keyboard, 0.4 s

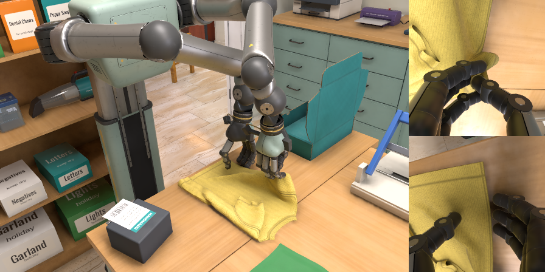R 55 680 931, -15 98 -14, 84 21 51, 40, tips 0 -30 145, 23 29 146, 0 28 147, -23 28 147. L 157 622 802, 11 99 9, 71 -14 69, 0, tips 0 2 143, 23 2 143, 0 -13 148, -23 3 143. Base. Camera 706, -4 52 85, 100 7 0

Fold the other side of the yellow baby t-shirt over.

R> a5 f1 s4 x2 index 0 -1 0 middle 0 -1 0
